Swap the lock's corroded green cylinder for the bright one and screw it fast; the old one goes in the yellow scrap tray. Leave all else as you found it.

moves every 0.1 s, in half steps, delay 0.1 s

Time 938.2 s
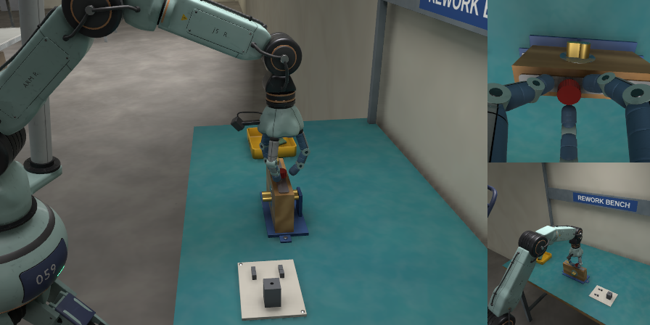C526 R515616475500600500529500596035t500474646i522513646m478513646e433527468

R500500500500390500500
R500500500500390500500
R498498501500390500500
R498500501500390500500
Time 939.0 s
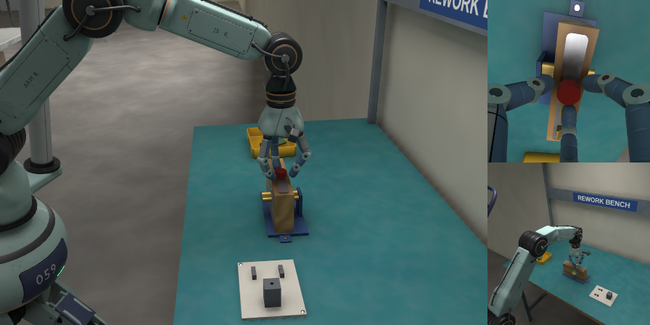C526 R515616475500600499402500522035t500474646i522513646m478513646e433527468

hold
hold
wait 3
R500502500
hold
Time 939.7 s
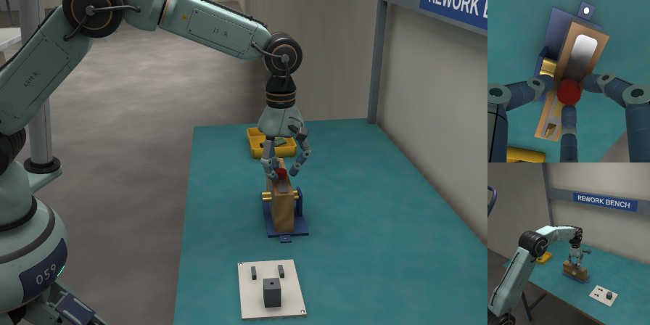C526 R515616475500600500401500512035t500474646i522513646m478513646e433527468

hold
hold
Rt500504500i496498500m504498500
hold
Rt500504500m504498500
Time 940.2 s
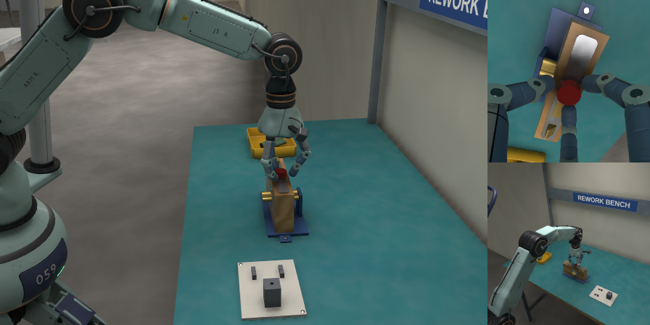C526 R515616475500600500401500512030t500477646i519511646m480512646e433527468

Rt500504500i496498500m504497500
Rt500504500
Rt500503499i496497498m504497498
Rt500508496i489494494m511494494
Rt500513494i483490490m517490490
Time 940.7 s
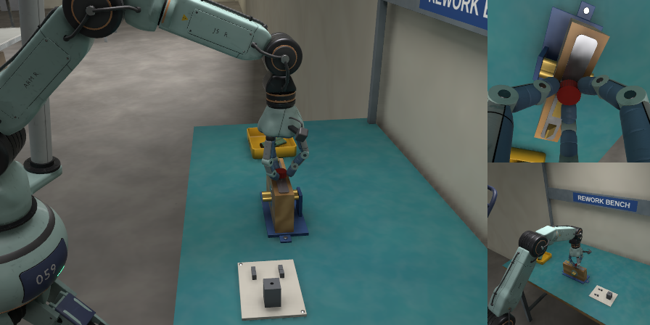C526 R515616475500600500401500512023t500481646i517510646m483510646e433527468

R500498500499524498500t500513494i483490490m517490490
R500498500499568498500
R500498500502600499500
R500498500502608499500
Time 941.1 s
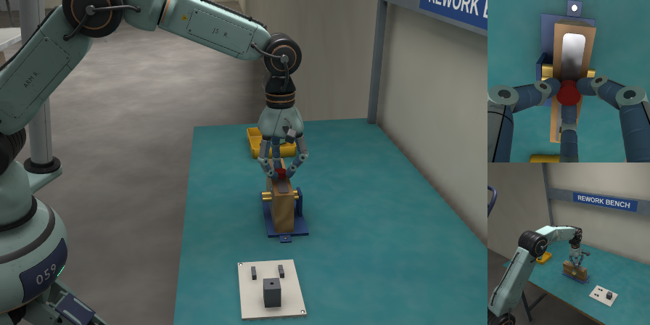C526 R515617475500600499410501544020t500482646i516509645m485509645e433527468

R500498500500610500500
R500498500500610500500
R500498500502612499500
R500498500502612499500
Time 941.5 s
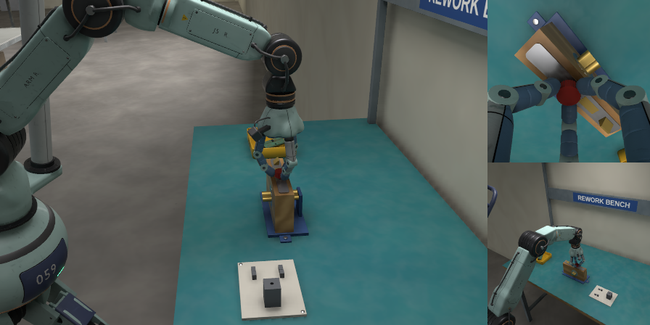C526 R515617475500600499482501598020t500482646i516509645m485509645e433526468

R500498500500610500500
R500498500500610500500
R500498500502610499500
R500498500502608499500i483492491m515490491
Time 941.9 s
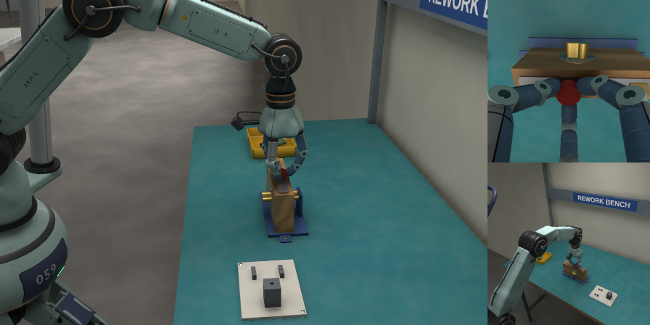C526 R515617475500600499552501585020t500482646i516509645m485509645e433527468

R500498500502612499500
R500498500500612500500
R500498500500610500500
R500498500502610499500
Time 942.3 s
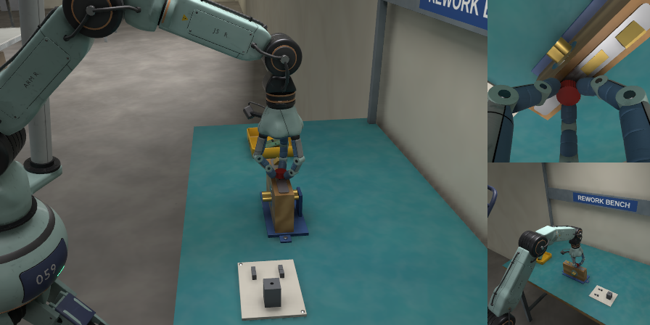C526 R515617475500600499600500508020t500482646i516509645m485509646e433527468

R500498500502608499500
R500498500502610499500
R500498500500612500500
R500498500500610500500
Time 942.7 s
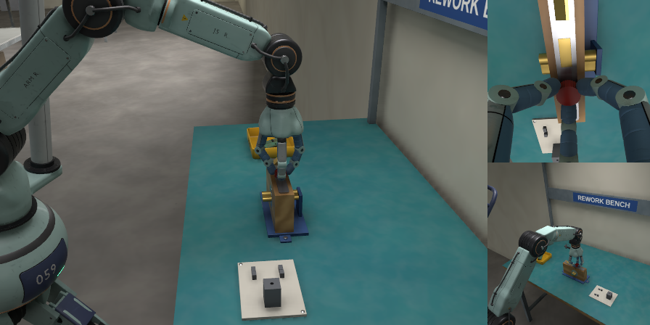C526 R515617475500600500580500440020t500482646i515509645m484509646e433527468

R500498500500608500500
R500498500502610499500
R500498500500612497500
R500498500499612498500
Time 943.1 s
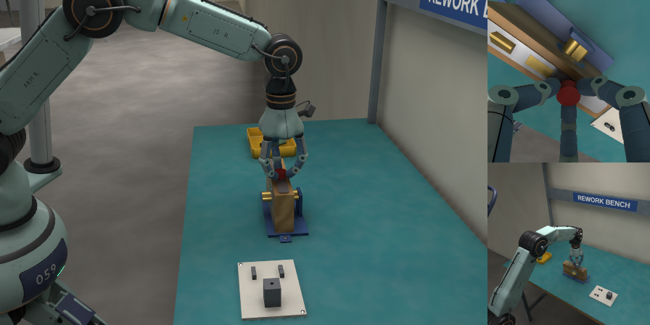C526 R515617475500600500511500401020t500482646i515509645m484509646e433527468

R500498500500610500500
R500498500502610499500
R500498500502610499500
R500498500500612500500
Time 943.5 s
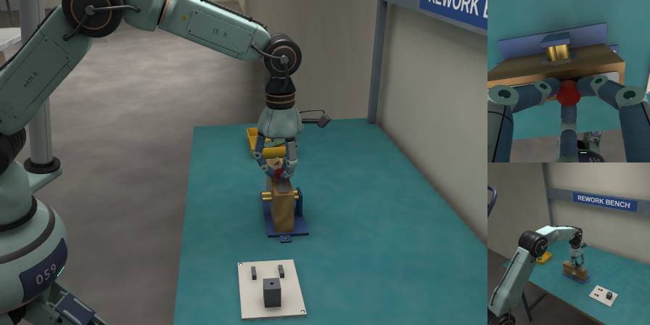C526 R515617475500600500426500432020t500482646i515509645m484509646e433526468

R500498500500586500500
R500498500500542500500
hold
hold
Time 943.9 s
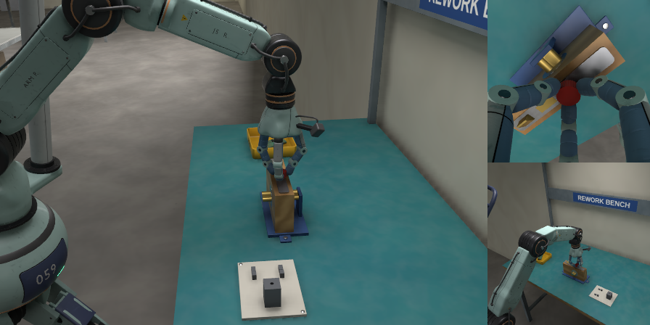C526 R515617475500600500406500466020t500482646i515509645m484509646e433527468

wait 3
R500496500
hold
hold
Rt500506497i492496496m508494496
Rt500499500i499500500m501500500
Rt500498500i502501500m498501500
Rt500496500i503502500m497502500
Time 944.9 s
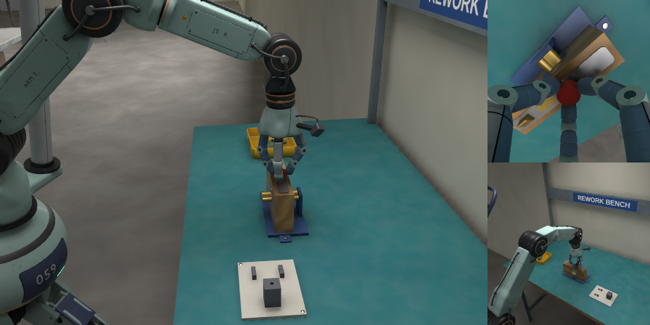C526 R515616475500600500406500466024t500480646i517510646m483510646e433527468

Ri503502500m497502500
Rm498501500
Rt500498500i503501500m498501500
Rm498501500
R500500500500476500500t500498500i502501500m498501500
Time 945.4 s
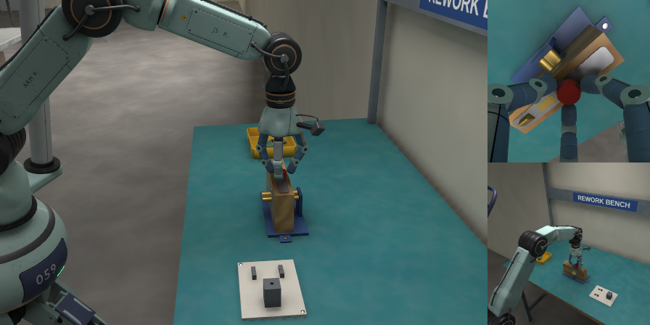C526 R515616475500600500406500466031t500477646i520512646m480512646e433526468

R500500500500432500500t500498501
R500500500500400500500
R500500500498392501500m499500500
R500500500498390501500
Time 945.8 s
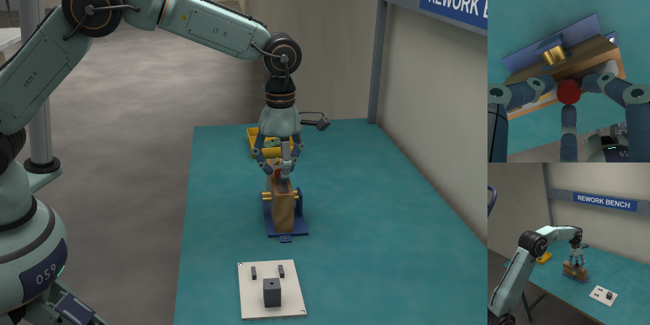C526 R515616475500600500430500429035t500474647i522513646m478513646e433526468

R500502500500390500500
R500500500500390500500
R500500500500390500500
R500500500500390500500
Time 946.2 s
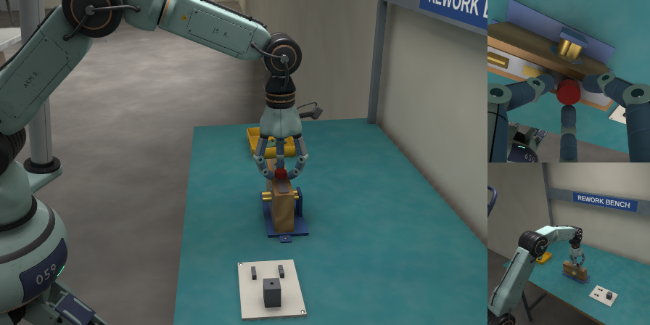C526 R515616475500600499505499400035t500474647i522513646m478513646e433527468

R500500500498390501500
R500500500498390501500
R500500500500390500500
R500500500500390500500
